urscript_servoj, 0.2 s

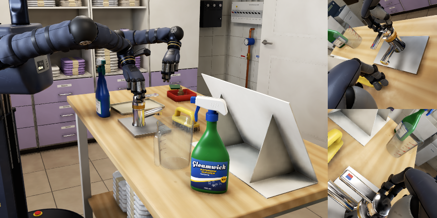R joints 107 8 -110 92 81 -100 138, 536 -43 1015, 1 0 -100, 54 -84 0, 35, tips 16 21 124, 20 73 125, 1 69 124, -10 43 56, -22 41 51. L joints 89 25 -78 43 118 -92 -80, 643 171 1052, 0 0 -100, 18 98 0, 38, tips 15 -21 124, 24 -73 126, 6 -73 125, -10 -40 66, -22 -39 60. Torso joints 711. Base. Camera 743 -1386 1382, -7 95 -30, 100 8 0
servoj([1.8593, 0.1326, -1.9255, 1.5989, 1.4199, -1.7405, 2.4092]) # right
rq_move(163) # right
set_thumb([0.016, 0.021, 0.124]) # right
set_index([0.020, 0.073, 0.125]) # right
set_middle([0.001, 0.069, 0.124]) # right
set_ring([-0.010, 0.043, 0.056]) # right
set_little([-0.022, 0.041, 0.051]) # right
servoj([1.5559, 0.4308, -1.3629, 0.7508, 2.0518, -1.5973, -1.3912]) # left
rq_move(155) # left
set_thumb([0.015, -0.021, 0.124]) # left
set_index([0.024, -0.073, 0.126]) # left
set_middle([0.006, -0.073, 0.125]) # left
set_ring([-0.010, -0.040, 0.066]) # left
set_little([-0.022, -0.039, 0.060]) # left
set_torso([0.711])
set_base([0.000, 0.000, 0.0000])

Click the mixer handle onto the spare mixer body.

servoj([1.8631, 0.1342, -1.9189, 1.5972, 1.4277, -1.7474, 2.4041]) # right
rq_move(201) # right
set_thumb([0.022, 0.073, 0.097]) # right
set_index([0.020, 0.042, 0.114]) # right
set_middle([0.005, 0.045, 0.113]) # right
set_little([-0.022, 0.042, 0.051]) # right
servoj([1.5563, 0.4332, -1.3625, 0.7555, 2.0521, -1.5964, -1.3889]) # left
set_index([0.023, -0.073, 0.126]) # left
set_ring([-0.010, -0.040, 0.065]) # left
set_little([-0.021, -0.039, 0.060]) # left
set_base([0.000, 0.000, 0.0001])
